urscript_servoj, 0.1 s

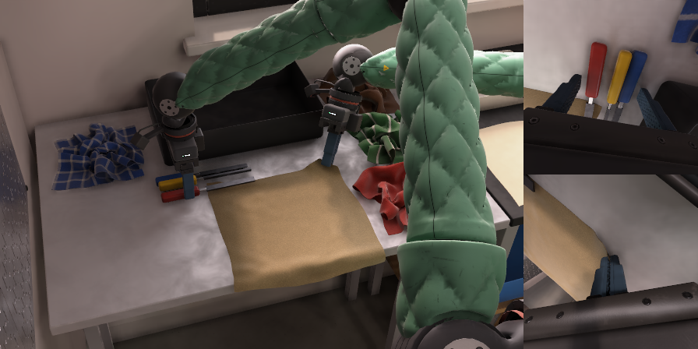R joints 93 4 -95 76 -57 79 11, 727 279 23, -42 27 -87, 72 -48 -50, 2. L joints 125 -9 129 104 58 55 29, 692 587 26, 0 0 -100, 98 21 0, 84. Torso joints 550. Camera -356 519 943, 75 -7 -66, -9 -100 0
servoj([1.6202, 0.0695, -1.6533, 1.3291, -1.0010, 1.3763, 0.1979]) # right
rq_move(251) # right
servoj([2.1834, -0.1496, 2.2459, 1.8157, 1.0070, 0.9583, 0.5079]) # left
rq_move(60) # left
set_torso([0.550])

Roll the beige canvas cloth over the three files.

servoj([1.6205, 0.0699, -1.6528, 1.3292, -1.0000, 1.3766, 0.1988]) # right
rq_move(254) # right
servoj([2.1782, -0.1471, 2.2515, 1.8170, 1.0145, 0.9496, 0.5036]) # left
